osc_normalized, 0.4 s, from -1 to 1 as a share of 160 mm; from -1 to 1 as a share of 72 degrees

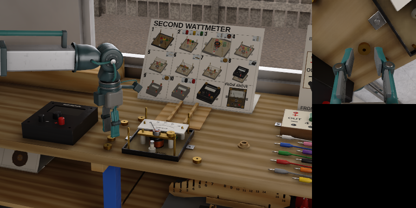R 702 440 37, 0 0 -100, 74 -67 0, 37. Base. Camera 1167 -916 702, -22 90 -38, 97 24 1

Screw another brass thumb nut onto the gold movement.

[0.001, 0.000, -0.073, 0.000, 0.000, 0.000, 0.24, 0.000, 0.000, 0.000]
